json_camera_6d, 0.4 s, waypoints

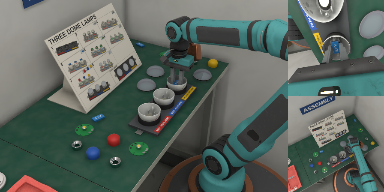R 130 -57 1431, 0 82 57, -86 -29 41, 21. Camera 1612, 0 -82 -57
{"arm": {"position": [0.130, -0.057, 1.431], "rotation": [-0.504, 0.492, -0.710, -0.864, -0.287, 0.414], "gripper": 0.021}}

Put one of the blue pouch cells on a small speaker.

{"arm": {"position": [0.130, -0.050, 1.436], "rotation": [-0.504, 0.492, -0.710, -0.864, -0.287, 0.415], "gripper": 0.015}}
